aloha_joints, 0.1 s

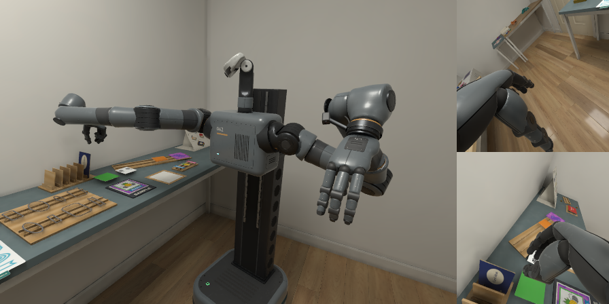R joints 99 14 112 69 -139 -87 116, 425 -620 997, 5 -30 -95, -99 -14 -1, 20, tips 17 28 124, 25 66 125, 6 65 124, -13 40 67. L joints -17 66 56 131 83 -98 17, 386 468 1045, 0 0 -100, -100 0 0, 96, tips 17 13 122, 29 -106 123, 6 -107 125, -18 -107 121. Torso joints 542. Base. Camera 858 553 1257, -76 -60 -27, -62 78 3
[-0.295, 1.145, 0.977, 2.282, 1.442, -1.717, 0.294, 1.00, 0.017, 0.013, 0.122, 0.029, -0.106, 0.123, 0.006, -0.107, 0.125, -0.018, -0.107, 0.121, 1.723, 0.250, 1.959, 1.207, -2.418, -1.514, 2.030, 0.21, 0.017, 0.028, 0.124, 0.025, 0.066, 0.125, 0.006, 0.065, 0.124, -0.013, 0.040, 0.067, 0.542, 0.000, 0.000, 0.000]

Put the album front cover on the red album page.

[-0.295, 1.145, 0.976, 2.280, 1.442, -1.717, 0.293, 1.00, 0.017, 0.013, 0.122, 0.029, -0.106, 0.123, 0.006, -0.107, 0.125, -0.018, -0.107, 0.121, 1.685, 0.308, 1.966, 1.121, -2.403, -1.514, 2.050, 0.21, 0.017, 0.029, 0.124, 0.025, 0.065, 0.125, 0.006, 0.065, 0.124, -0.013, 0.040, 0.067, 0.542, 0.000, 0.000, 0.000]
